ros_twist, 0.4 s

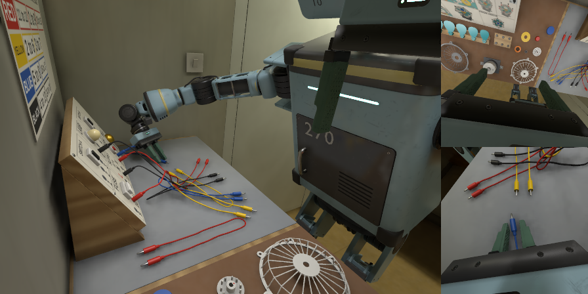R 409 -484 16, -38 59 -71, 84 54 0, 22. L 397 221 370, 0 0 -100, 0 -100 0, 110. Base. Camera 621 319 441, -47 -79 -41, -87 48 7

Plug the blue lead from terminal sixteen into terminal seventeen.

right_twist: {linear: {x: 0.000, y: 0.001, z: -0.001}, angular: {x: 0.01, y: 0.00, z: 0.00}}
right_gripper: {position: 0.000}
left_twist: {linear: {x: 0.000, y: 0.000, z: 0.000}, angular: {x: 0.00, y: 0.00, z: 0.00}}
left_gripper: {position: 0.110}
cmd_vel: {linear: {x: 0.000, y: 0.000}, angular: {z: 0.000}}
